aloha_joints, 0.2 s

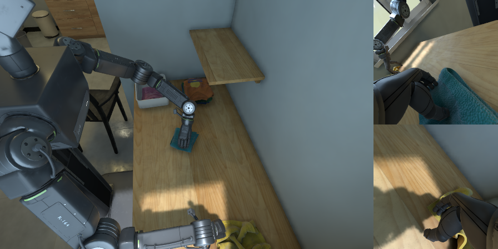R joints 23 33 -18 68 44 -60 -16, 541 -350 19, -19 -6 -98, 94 27 -20, 40, tips 13 13 105, 17 65 105, 4 65 105, -11 66 102, -23 68 92. L joints 52 26 -80 62 103 -63 -90, 479 86 23, 0 0 -100, 37 93 0, 52, tips 13 -6 105, 17 -71 105, 3 -70 105, -10 -71 102, -23 -73 92. Torso joints 812. Base. Camera 417 -461 864, 9 62 -78, 99 -13 2
[0.913, 0.447, -1.396, 1.082, 1.797, -1.098, -1.580, 0.64, 0.013, -0.006, 0.105, 0.017, -0.071, 0.105, 0.003, -0.070, 0.105, -0.010, -0.071, 0.102, -0.023, -0.073, 0.092, 0.400, 0.581, -0.317, 1.187, 0.768, -1.048, -0.280, 0.49, 0.013, 0.013, 0.105, 0.017, 0.065, 0.105, 0.004, 0.065, 0.105, -0.011, 0.066, 0.102, -0.023, 0.068, 0.092, 0.812, 0.000, 0.000, 0.000]

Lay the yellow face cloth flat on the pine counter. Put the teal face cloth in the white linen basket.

[0.911, 0.443, -1.396, 1.072, 1.799, -1.099, -1.586, 0.41, 0.012, -0.011, 0.105, 0.017, -0.066, 0.105, 0.003, -0.065, 0.106, -0.010, -0.067, 0.102, -0.023, -0.070, 0.092, 0.398, 0.576, -0.323, 1.194, 0.759, -1.055, -0.268, 0.50, 0.013, 0.013, 0.105, 0.018, 0.066, 0.106, 0.004, 0.065, 0.105, -0.011, 0.066, 0.102, -0.023, 0.068, 0.091, 0.811, 0.000, 0.000, 0.000]
